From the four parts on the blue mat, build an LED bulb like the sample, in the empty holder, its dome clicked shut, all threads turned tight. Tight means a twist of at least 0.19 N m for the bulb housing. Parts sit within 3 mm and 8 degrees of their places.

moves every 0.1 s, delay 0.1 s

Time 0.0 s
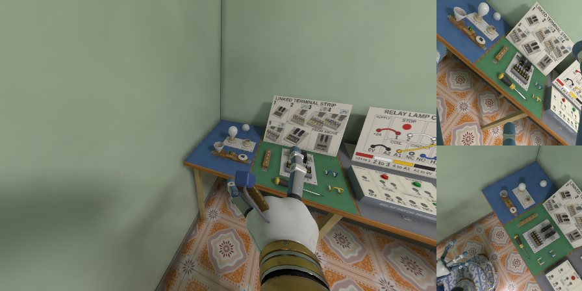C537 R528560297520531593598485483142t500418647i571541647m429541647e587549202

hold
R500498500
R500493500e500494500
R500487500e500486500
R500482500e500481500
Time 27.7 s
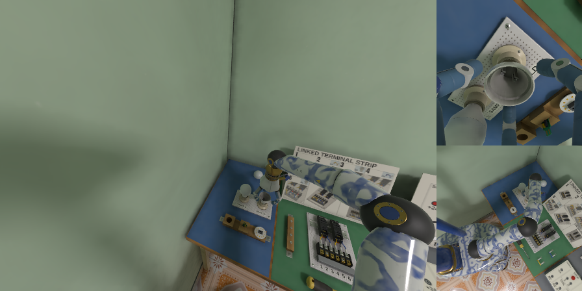C537 R560660359500600500478500403068t500458647i537521647m464521647e590575287

hold
R500500500t500503500i497498500m503498500
R500500500500501500500t500505500i496497500m505497500
Rt500505500i495497500
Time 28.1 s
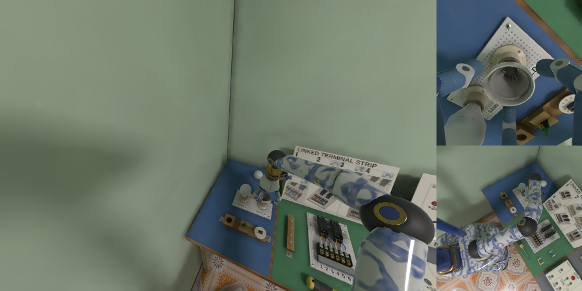C537 R560660359500600500478500403063t500461647i535520647m466520647e590575287

R500499500500501500500t500505500i495497500m505497500
R500499500500502500500t500505500i495497500m504497500
R500500500500506500500t500504499i494497498m507496498
R500500500500511500500t500516494i479488491m522487490
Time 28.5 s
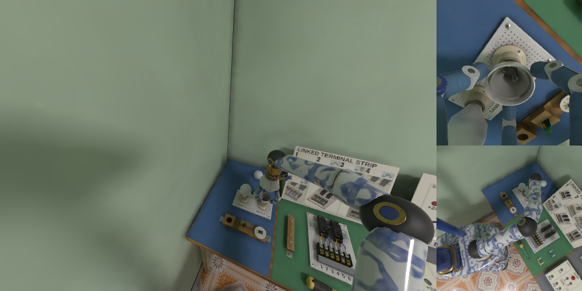C537 R560660359500600500475500403054t500466647i530517647m469518647e590575287

R500500499500523500500t500527488i466481481m535479480e498498500
R500500500500535500500t500528487i465481479m536478478
R500500500500544500500t500527488i466482481m535479480
R500500500500550500500i467483482m534479480
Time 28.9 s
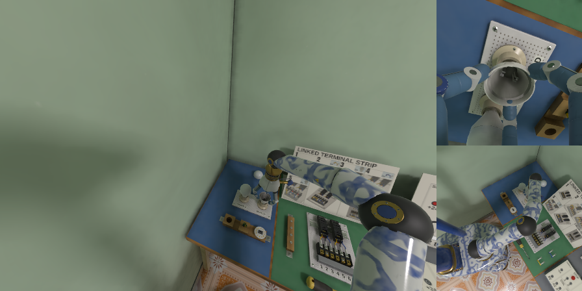C537 R559660359500600500438500421049t500468645i529515645m472518646e588573287

R500499500500552499500t500526489
R500499500500550499500t500525489i467484482m533478481
R500500500501539499500m532478481
R500500500501526500500i467484483
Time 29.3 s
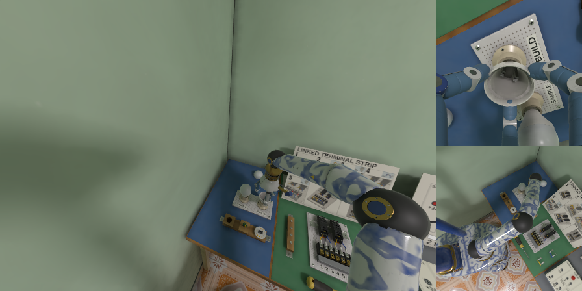C537 R560660359500600500401500484050t500468645i529515645m472518646e583569286

R500499500500520500500
R500499500500520500500
R500500500500519499500
R500500500500519499500
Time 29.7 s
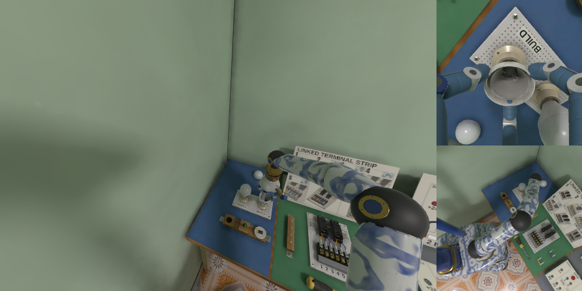C537 R559660359500600500401500517050t500468645i529515645m471517646e580567286

R500499500500520500500
R500499500500518500500
R501500500500511499500i466486482m531477481
hold
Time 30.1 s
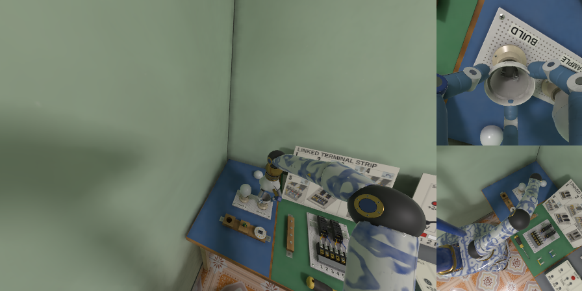C537 R559660359500600500409500542049t500468645i530514645m473519646e578566286

R500499500500501500500i465487483m529476482
R500500500500500500500
hold
hold
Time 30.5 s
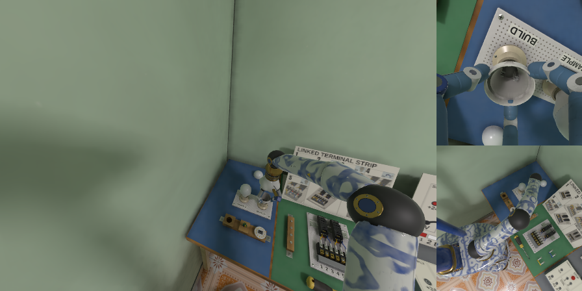C537 R559660359500600500409500542049t500468645i529515645m472518646e578566286

Ri465488483m529475482
hold
Rt500523491i470486486m529480485
Rt500511497i485494495m513489495
Rt500499500i500499500m501500500
R500500500500502500500i501500500m499500500
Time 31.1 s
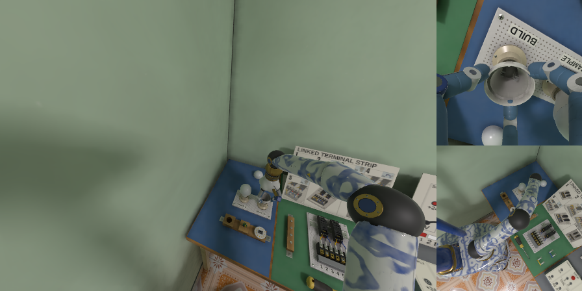C537 R559660359500600500409500542050t500467646i529515646m472518646e578566286

Rt500499500i501501500m499501500
R500497500t500499500i501501500m498501500
R500492500500499500500t500497500i502502500m497501500
R499483498500497500500i502502500
